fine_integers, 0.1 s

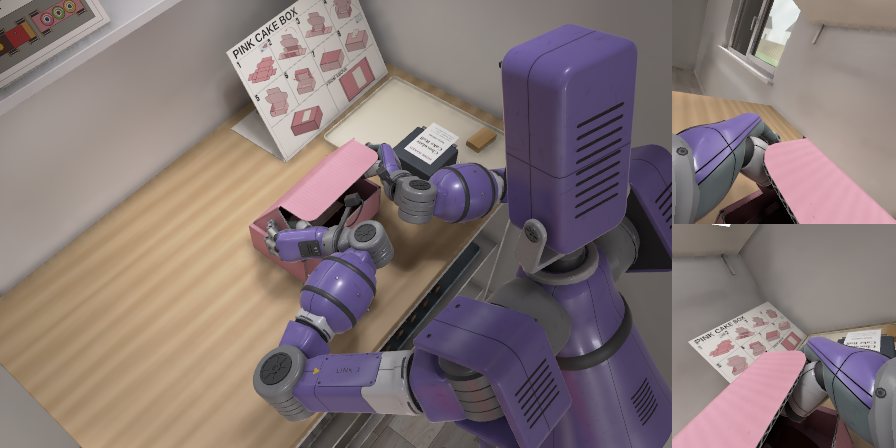R 576 -108 144, 82 29 -49, 36 -93 6, 22, tips 16 29 124, 19 68 125, 4 63 125, -12 64 121. L 569 116 146, 84 -23 -49, -30 -95 -6, 0, tips 16 -40 123, 22 -55 125, 4 -53 125, -12 -56 121. Base. Camera -63 572 1178, 43 -42 -80, -72 -70 -2
57647,-10786,14382,-25524,-5258,-15055,2167,1649,2864,12370,1947,6778,12468,390,6284,12477,-1198,6434,12112,56935,11599,14647,25887,-4471,15347,0,1638,-3967,12316,2176,-5501,12509,387,-5250,12477,-1210,-5550,12069,0,0,0

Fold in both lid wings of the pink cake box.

57714,-10854,14280,-25521,-5295,-15023,2407,1522,2920,12469,2148,7178,12268,390,6484,12577,-1198,6534,12112,56992,11519,14230,25934,-4602,15175,0,1426,-4997,11940,1976,-4201,12009,394,-4974,12404,-1201,-5604,12054,-4,-2,-1
